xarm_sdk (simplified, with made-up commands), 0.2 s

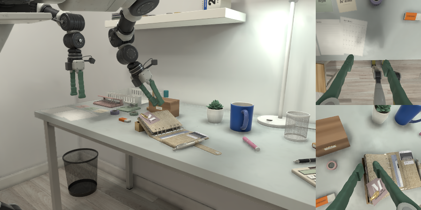R 693 -99 113, 46 -27 -84, -15 -96 23, 27. L 480 234 137, 0 0 -100, -9 -100 0, 83. Camera -91 -869 346, 70 68 -22, 70 -71 0
right.set_servo_cartesian([692.9, -99.4, 113.3, 165.0, -29.1, -1.3])
right.set_gripper_position(182)
left.set_servo_cartesian([480.4, 234.4, 137.4, 180.0, 0.1, -5.3])
left.set_gripper_position(568)

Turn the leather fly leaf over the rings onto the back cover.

right.set_servo_cartesian([693.6, -99.9, 110.3, 164.2, -29.1, -0.9])
left.set_servo_cartesian([480.4, 234.3, 137.3, 180.0, 0.1, -5.3])
